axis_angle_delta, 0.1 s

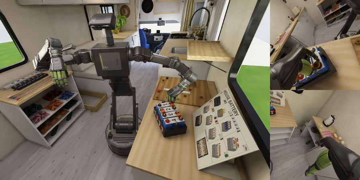R 380 -210 382, 0 -1 -100, 92 39 0, 96, tips 15 -12 123, 21 106 124, 4 106 125, -13 107 122, -28 104 102. L 287 462 134, 1 0 -100, -24 97 -1, 2, tips 3 -34 124, 27 -59 126, 7 -44 69, -10 -42 62, -21 -40 56. Base. Camera 1005 282 726, -82 -10 -56, -7 100 -7

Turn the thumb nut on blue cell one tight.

right position: 0.0 0.0 0.0; thumb: 0.0 0.0 0.0
left position: 0.0 0.0 0.0; rotation: 0.15 0.60 -0.78 0.1; gripper: 0.3; thumb: -0.5 0.1 0.0; index: 0.4 -0.1 0.0; middle: 0.0 0.0 0.0; ring: 0.0 0.0 0.0; little: 0.0 0.0 0.0
base: 0.0 0.0 0.0
